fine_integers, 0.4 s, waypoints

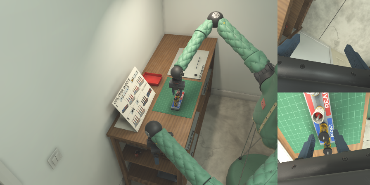R 658 -336 104, 0 1 -100, -94 33 0, 45. L 821 258 231, 0 0 -100, 0 100 0, 110. Base. Camera 755 1018 1395, 10 -73 -67, -99 -3 -12
65819,-33560,10410,-18194,25553,58,4469,82110,25751,23057,3,-31403,-34,11000,0,0,0

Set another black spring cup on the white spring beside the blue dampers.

65282,-34503,14497,-18196,25552,55,4469,82140,25787,23020,3,-31411,-23,11000,0,2,2
